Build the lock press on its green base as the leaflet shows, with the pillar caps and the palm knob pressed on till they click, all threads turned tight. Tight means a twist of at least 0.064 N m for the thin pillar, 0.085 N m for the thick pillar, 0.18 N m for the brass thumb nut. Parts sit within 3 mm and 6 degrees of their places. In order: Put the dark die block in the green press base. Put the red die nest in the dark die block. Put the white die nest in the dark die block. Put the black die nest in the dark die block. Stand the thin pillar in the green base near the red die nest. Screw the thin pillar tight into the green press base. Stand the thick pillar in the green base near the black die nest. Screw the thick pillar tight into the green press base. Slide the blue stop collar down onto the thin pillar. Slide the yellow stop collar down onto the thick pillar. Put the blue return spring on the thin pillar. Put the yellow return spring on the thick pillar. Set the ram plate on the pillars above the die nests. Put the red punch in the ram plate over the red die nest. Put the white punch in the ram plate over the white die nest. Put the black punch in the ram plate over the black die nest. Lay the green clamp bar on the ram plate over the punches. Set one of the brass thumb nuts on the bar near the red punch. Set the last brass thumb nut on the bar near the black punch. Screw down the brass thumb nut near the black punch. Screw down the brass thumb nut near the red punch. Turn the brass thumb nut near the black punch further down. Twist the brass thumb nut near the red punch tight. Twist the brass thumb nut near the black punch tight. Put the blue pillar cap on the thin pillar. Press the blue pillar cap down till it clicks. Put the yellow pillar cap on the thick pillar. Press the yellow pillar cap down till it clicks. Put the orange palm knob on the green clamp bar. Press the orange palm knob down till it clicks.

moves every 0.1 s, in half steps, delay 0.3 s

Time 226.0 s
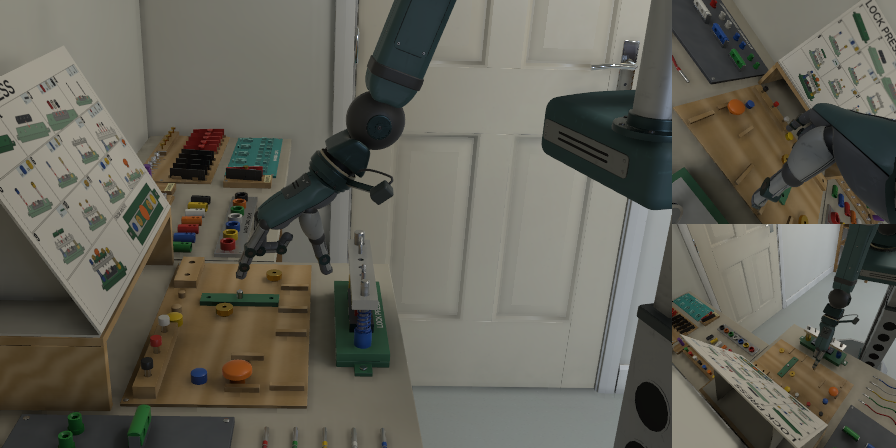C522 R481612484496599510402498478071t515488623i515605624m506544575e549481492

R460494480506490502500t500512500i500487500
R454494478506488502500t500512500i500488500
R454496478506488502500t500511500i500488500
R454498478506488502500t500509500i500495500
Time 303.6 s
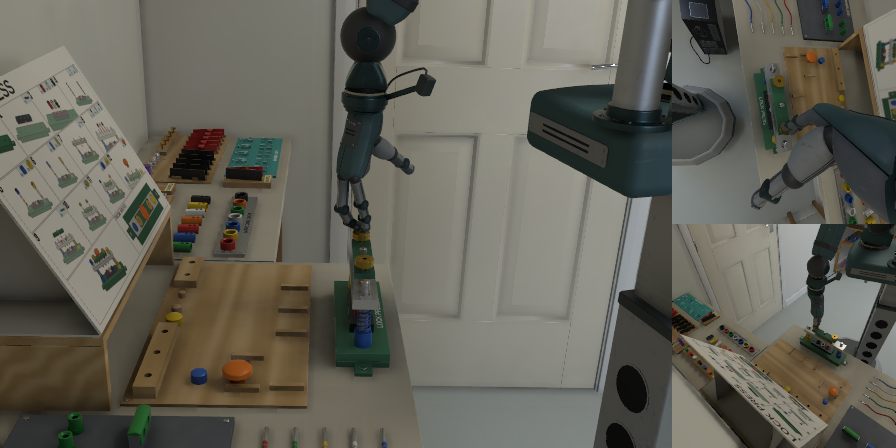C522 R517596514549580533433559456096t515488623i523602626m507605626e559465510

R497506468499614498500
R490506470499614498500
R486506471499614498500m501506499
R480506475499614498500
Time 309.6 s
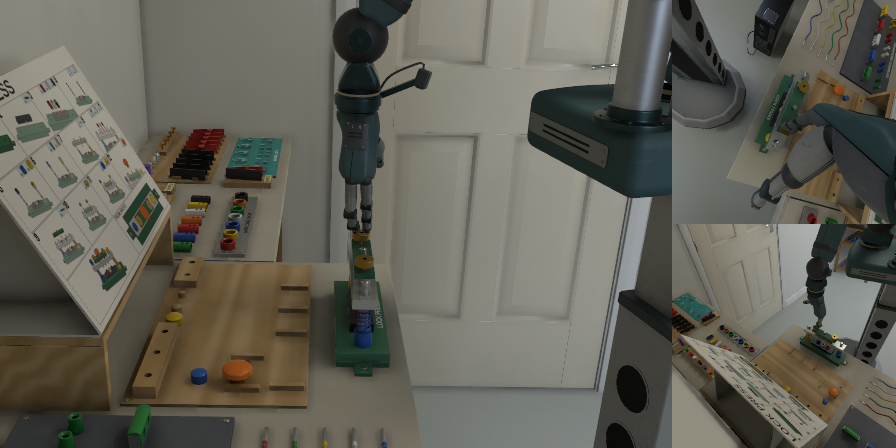C522 R512596518524580555468560427096t515488623i523603625m507605625e558466510

R517506472499618498500
R509506469499618498500
R503506468499616498500
R497506468499614496500m500505500
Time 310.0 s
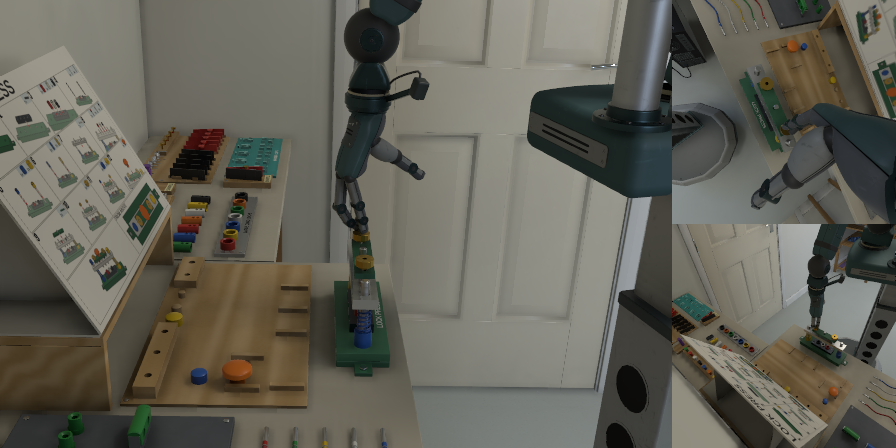C522 R518597512556581519423559475096t515488623i523603625m507605625e560465510

R490506470499614496500
R485506473499614496500
R480506477499614498500
R476506483499614498500
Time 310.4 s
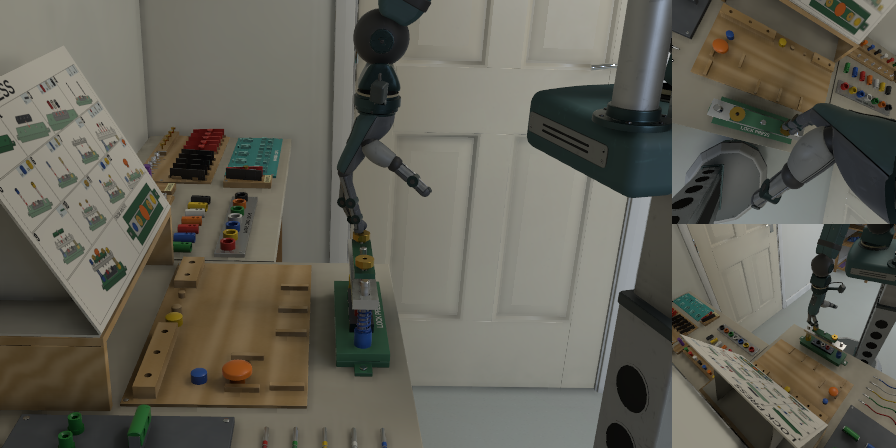C522 R517597504551581471429559539096t515488623i523603625m506605625e561464510

R472508488499614498500
R469508493499614498500m501505500
R468508501499614498500
R469508507500616500500
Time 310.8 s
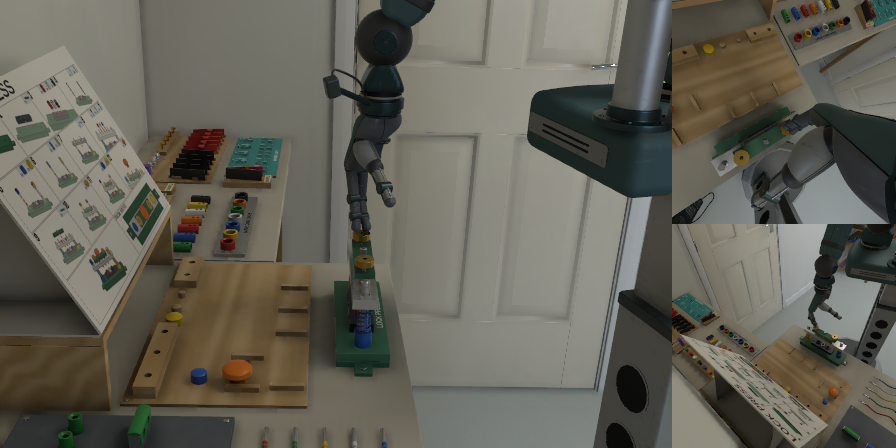C522 R511596499514580442480560577096t515488623i523603625m506606625e562463508

R471508514500616500500
R475506520500616500500m501505499
R478504525499618502500
R484502525501602502500
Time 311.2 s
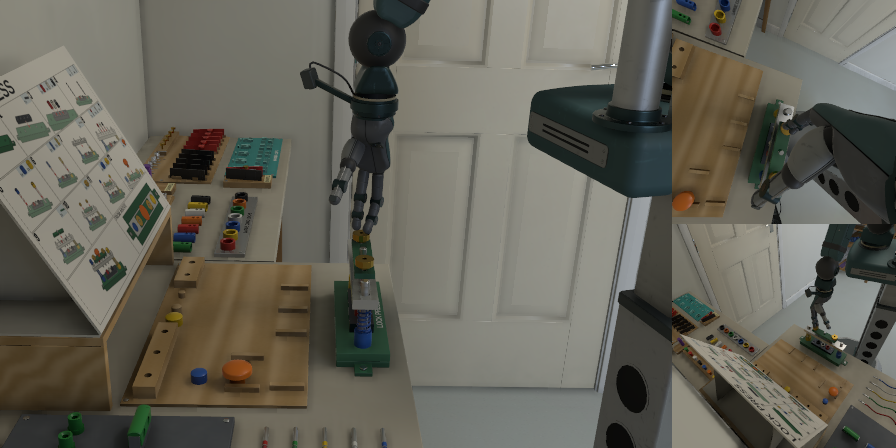C522 R503596500468580449543560567096t515488623i523604625m506606626e560464506

R492502514499558502500
R496504505499520502500
Rm500501500
hold
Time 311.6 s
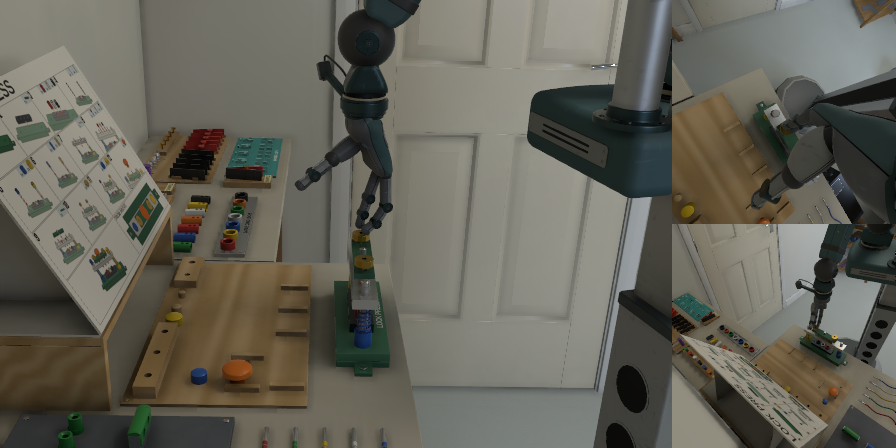C522 R498596506443580485578559521096t515488623i523604625m507609625e559465506

hold
R503500488499456502500m500500501
R509496476499408502500m500500501
R519496472499388502500m500499501
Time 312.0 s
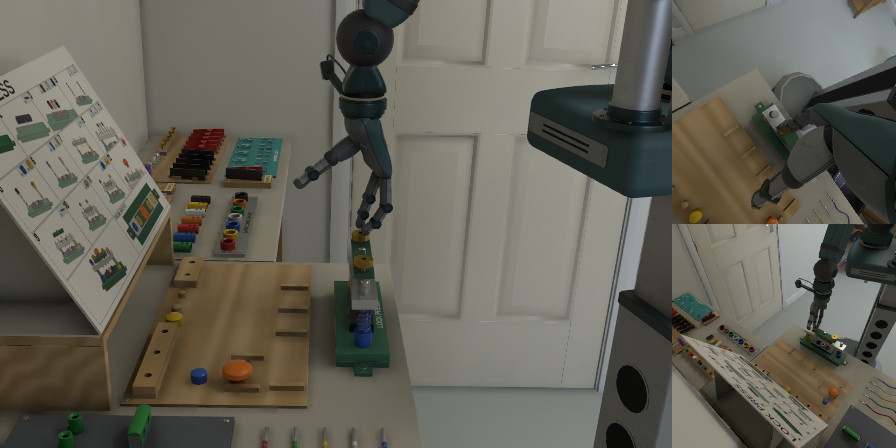C522 R498596506442580486578559518096t515488623i523604625m507609625e559466506

R526498476499386502500m500498500
R528500483499386502500
R531500488500386500500
R533500495500388500500
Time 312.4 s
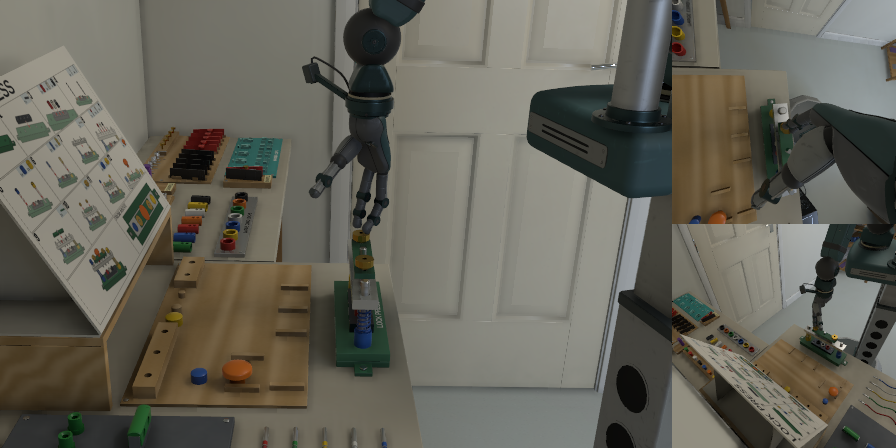C522 R500596501457580459559560555096t515488623i523604625m507609625e560464506

R533500501500388500500
R531498509500388500500
R529500515500388500500
R525500520500390500500
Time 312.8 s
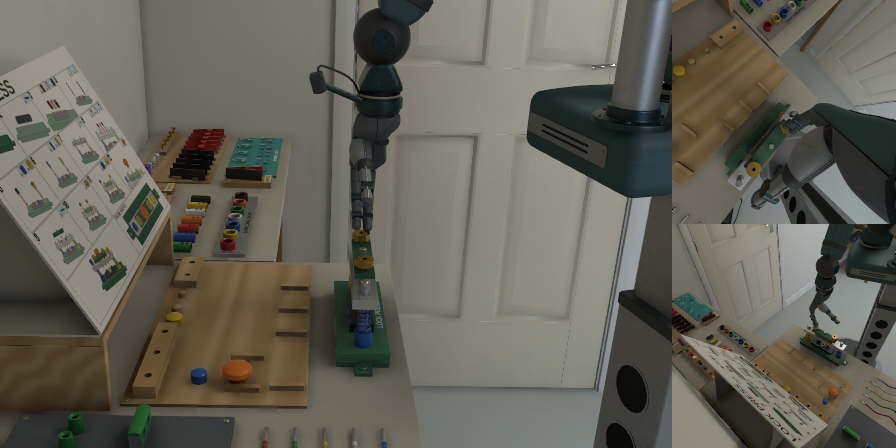C522 R510596498507580440491560579096t515488623i523604625m507607625e562463507

R522500525500390500500
R514500529500388500500
R510500530500388500500
R503500532500386500500
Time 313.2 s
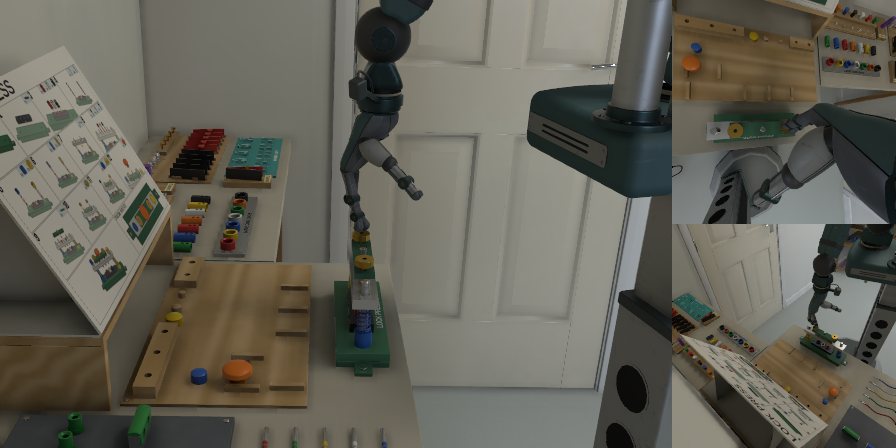C522 R517596502548580464436560548096t515488623i523604625m507607625e562463509

R499500533500386500500
R491500531500386500500
R483500528500384500500
R478500525500384500500
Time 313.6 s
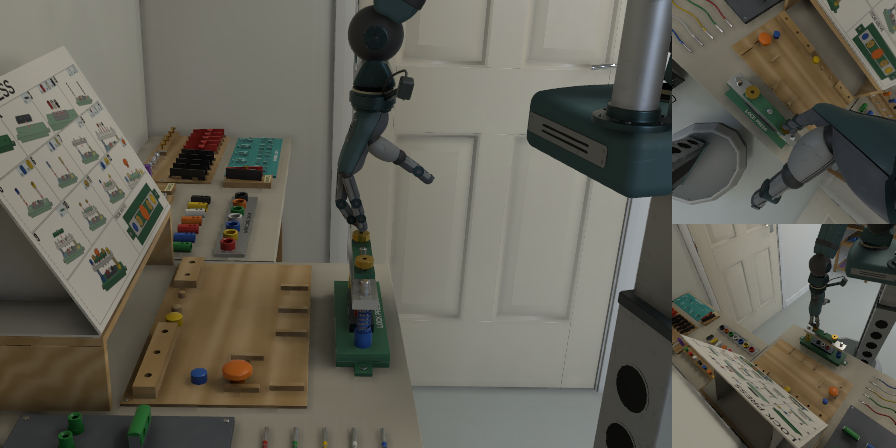C522 R519596510559580510421560486096t515488623i523604625m507607625e561464510

R473500521500382500500
R469500514500382500500
R467500507500382500500
R465500498500380500500
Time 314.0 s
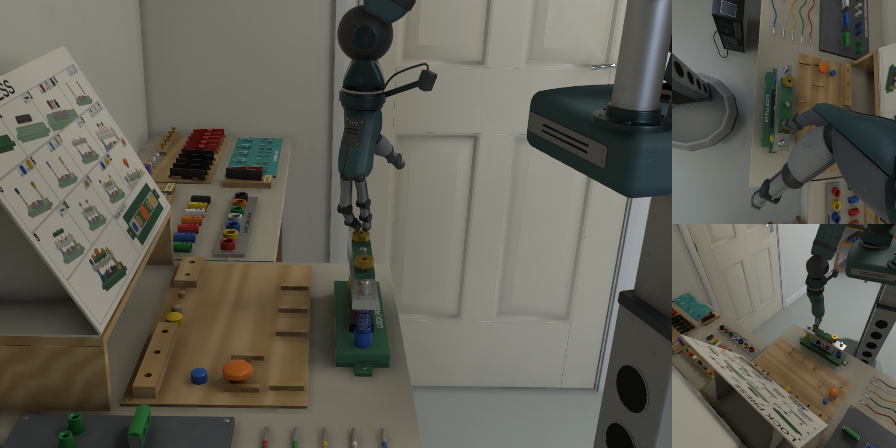C522 R515596517537580547451560437096t515488623i523604625m507607625e559465510

R467500490500378500500
R472498483500380500500
R473500479500380500500
R479504473500380500500
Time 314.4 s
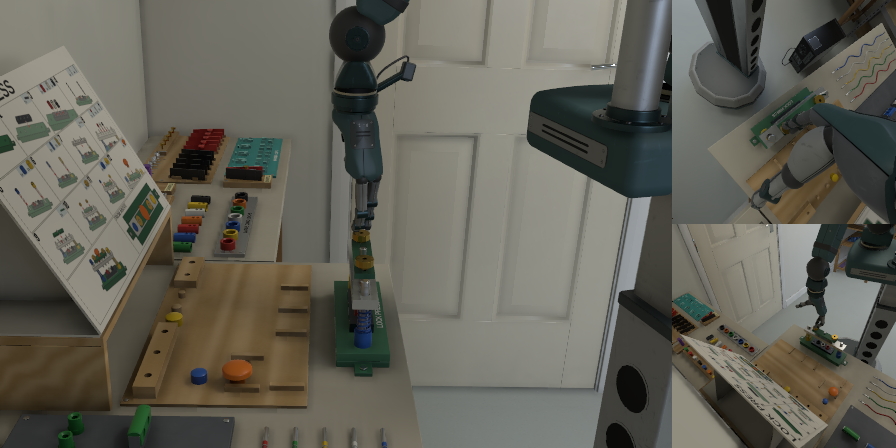C522 R505596519481580557525560424096t515488623i523604625m507607625e558466509

R487508473500396500500
R498506493500478500500
R509506517500566500500
R517506528500612500500m499502500
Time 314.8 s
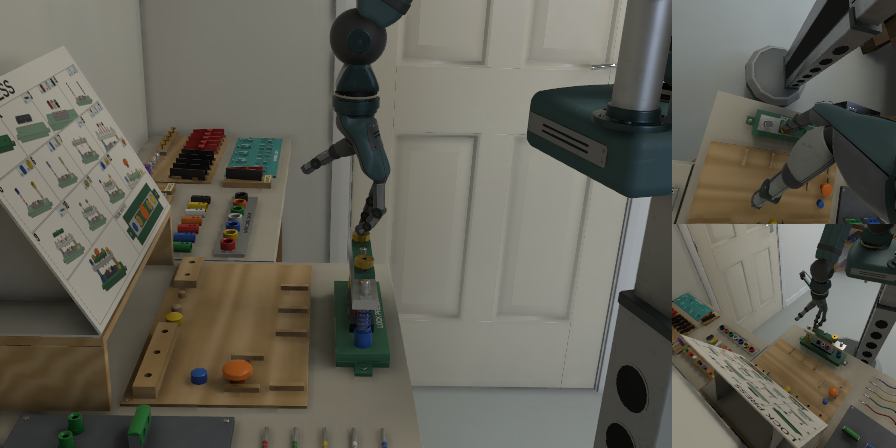C522 R498596513445580523574560470096t515488623i523604625m507606625e558466507

R523506528499622502500
R527504522499622502500m500503500
R531504515500622500500
R533506510500622500500m501503500
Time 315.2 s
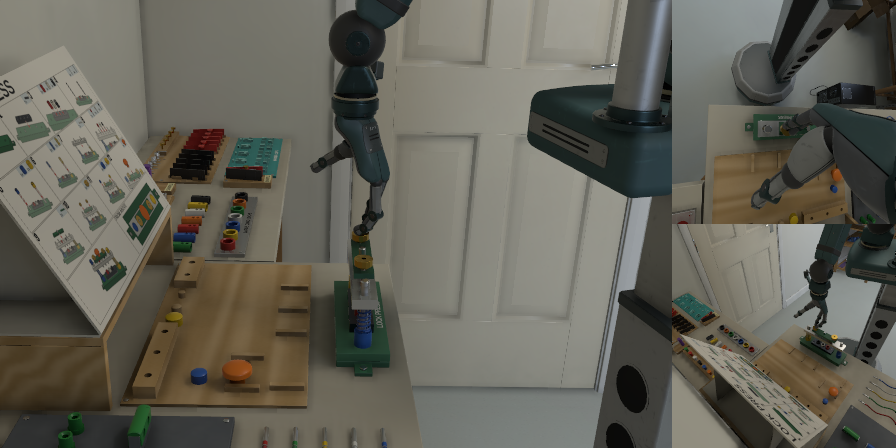C522 R501597516460580544554560441096t515488623i523604625m506604625e557467507

R535506502500622500500m501503500
R535506494500622500500
R533506489500622500500
R528506481500620500500m500503500
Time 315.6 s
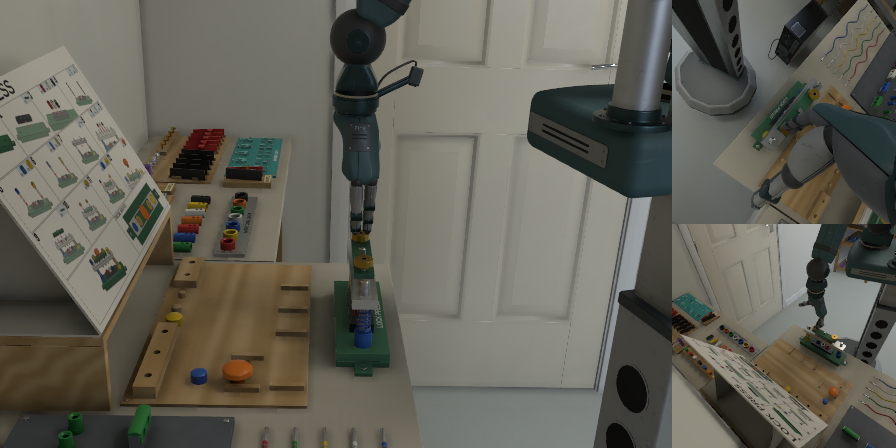C522 R510597519507580560490560421096t515488623i523604625m506605625e558467509

R524506476499620498500m500504500
R517504472499618498500
R511504470499618498500
R505506470499616498500
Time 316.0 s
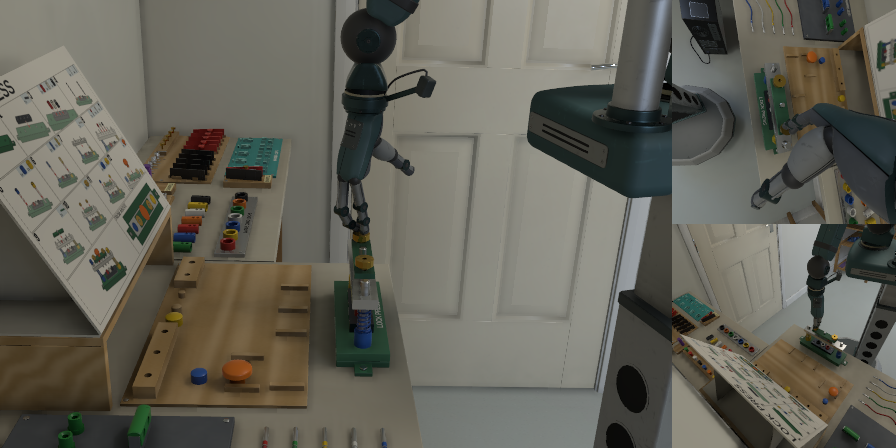C522 R517597514549580534433559456096t515488623i523604625m507606625e559465510

R499506468499616498500
R492506471499616496500
R485506473499614496500m500504500
R480506475499614498500m500504501
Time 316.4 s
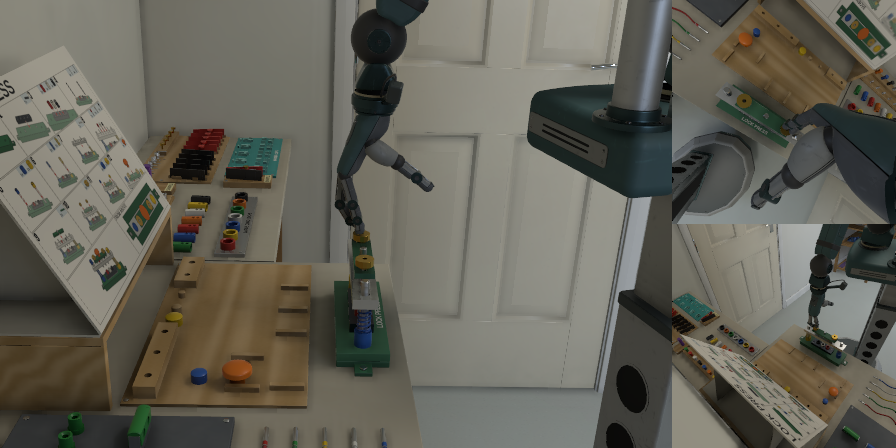C522 R518597506557581486421559519096t515488623i523604625m507606625e561464510

R477506481499614498500
R472506488499614498500
R471508492499614498500
R470508497499614498500
